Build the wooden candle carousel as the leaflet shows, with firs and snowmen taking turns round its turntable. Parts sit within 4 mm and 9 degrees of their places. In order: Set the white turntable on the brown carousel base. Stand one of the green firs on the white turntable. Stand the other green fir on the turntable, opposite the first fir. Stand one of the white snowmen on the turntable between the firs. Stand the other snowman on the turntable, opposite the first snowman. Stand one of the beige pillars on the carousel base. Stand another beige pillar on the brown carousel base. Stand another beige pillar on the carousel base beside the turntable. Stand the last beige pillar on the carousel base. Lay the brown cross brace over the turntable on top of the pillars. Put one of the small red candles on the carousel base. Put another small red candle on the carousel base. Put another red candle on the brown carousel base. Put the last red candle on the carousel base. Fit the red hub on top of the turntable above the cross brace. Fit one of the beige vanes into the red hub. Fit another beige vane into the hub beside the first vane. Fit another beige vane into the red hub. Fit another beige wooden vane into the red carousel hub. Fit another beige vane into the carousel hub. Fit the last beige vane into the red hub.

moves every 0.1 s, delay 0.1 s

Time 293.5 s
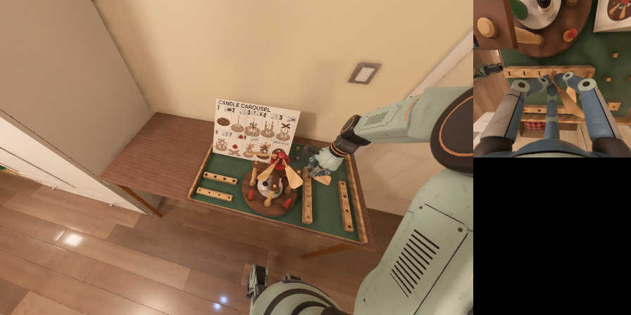C554 R575640333481598496563515577001t500494646i510507646m494503646e564523271

R476462508500469503500
R476463507501469504500
R475464506501469504500
R474464505501469505500
R473464505501470505500
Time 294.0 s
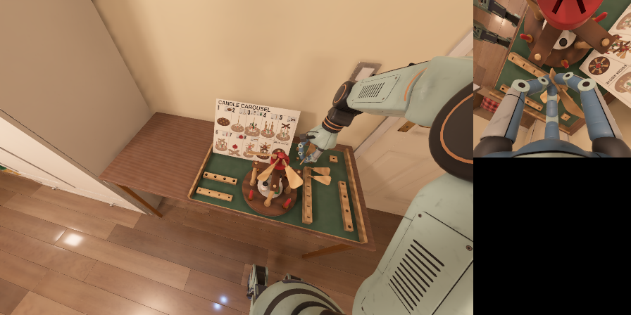C554 R561619337481597487507515599001t500494646i510507646m494503646e558520268

R471465505501470506500
R468467505501470507500
R468471504501470507500
R469478504501469508500
R471488503500469508500
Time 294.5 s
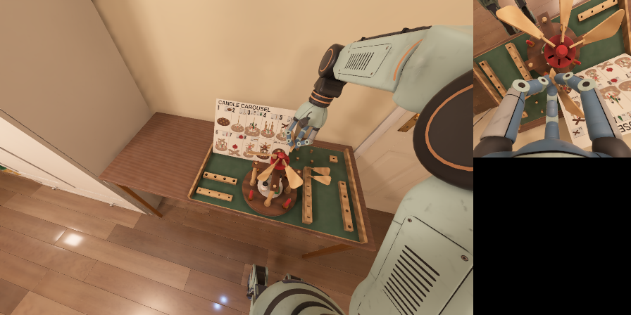C554 R546602339480596479456510589001t500494646i510507646m494503646e553520268

R478504501500474507500
R487516500500482506500t500507496i490493494m509495494
R494518500500490504500t500506497i491494495m508495495
R498515500i492495496m507496496
R500509500
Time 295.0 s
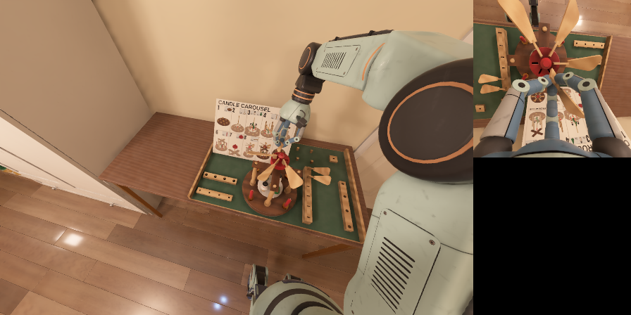C554 R536605339479593471422502563001t500493646i510507646m494503646e550523274

hold
hold
hold
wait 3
R500501500501501499500
R500502499501502498500
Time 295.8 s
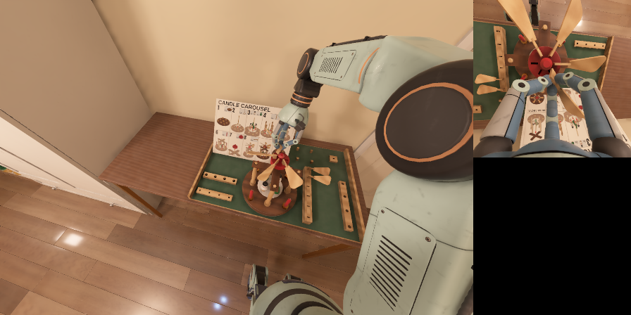C554 R536607340480594472423502564001t500493646i511507646m494503646e550523274

R500502499502502498500
R500503500502502498500
R501503500
R502503501
R502503501
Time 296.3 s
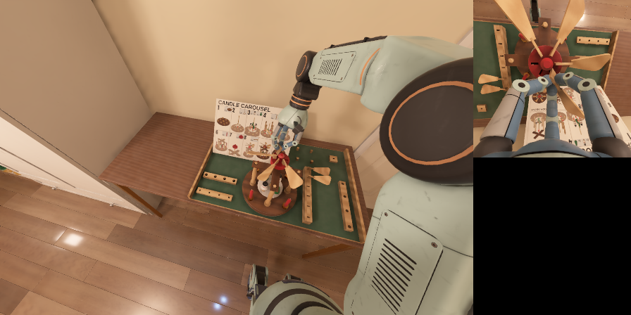C554 R537608340481595474425503566001t500493646i511507646m494503646e550522273

R501503502
R501503502
R501503502
R501502501
R501501500500500499500
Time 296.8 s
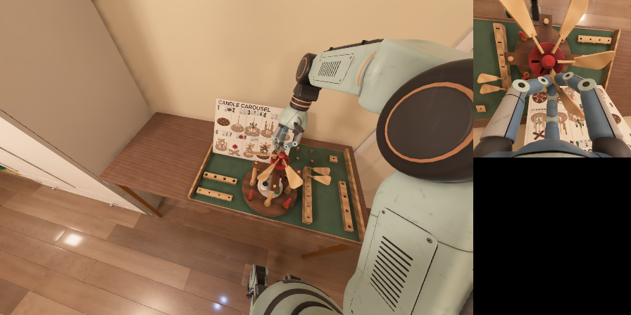C554 R537610340481595474425503566001t500493646i511507646m494503646e550523274

R499501500502500495500
R497500499503501492500
R495500498504501489500
R495500499504501487500
R495500499503501488500
